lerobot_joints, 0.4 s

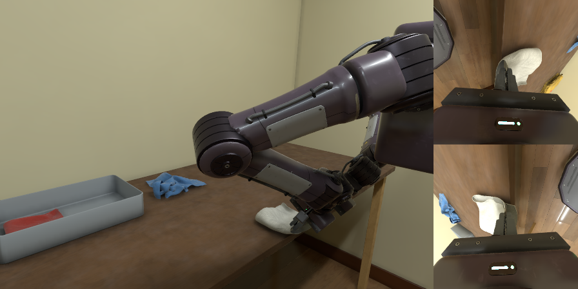R joints 63 40 -129 129 15 -70 14, 321 -46 840, 56 21 -80, -82 0 -58, 3. L joints 62 43 -128 129 18 -69 10, 321 53 840, 56 -21 -80, 82 0 57, 3. Torso joints 773. Base. Camera -65 744 1271, 71 -66 -25, -68 -73 2
{"right_j1.pos": 63.3, "right_j2.pos": 40.4, "right_j3.pos": -128.5, "right_j4.pos": 128.6, "right_j5.pos": 14.9, "right_j6.pos": -69.6, "right_j7.pos": 13.7, "right_grip.pos": 3, "left_j1.pos": 61.6, "left_j2.pos": 42.6, "left_j3.pos": -127.7, "left_j4.pos": 129.1, "left_j5.pos": 17.7, "left_j6.pos": -68.8, "left_j7.pos": 9.6, "left_grip.pos": 3, "t1.pos": 772.9, "forward.pos": 0.0, "left.pos": 0.0, "turn_left.pos": 0.0}

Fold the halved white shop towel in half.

{"right_j1.pos": 63.9, "right_j2.pos": 38.8, "right_j3.pos": -130.7, "right_j4.pos": 127.3, "right_j5.pos": 17.0, "right_j6.pos": -69.2, "right_j7.pos": 13.9, "right_grip.pos": 0, "left_j1.pos": 62.3, "left_j2.pos": 41.3, "left_j3.pos": -129.9, "left_j4.pos": 128.0, "left_j5.pos": 19.9, "left_j6.pos": -68.3, "left_j7.pos": 9.5, "left_grip.pos": 0, "t1.pos": 772.8, "forward.pos": 0.1, "left.pos": -0.2, "turn_left.pos": 0.0}
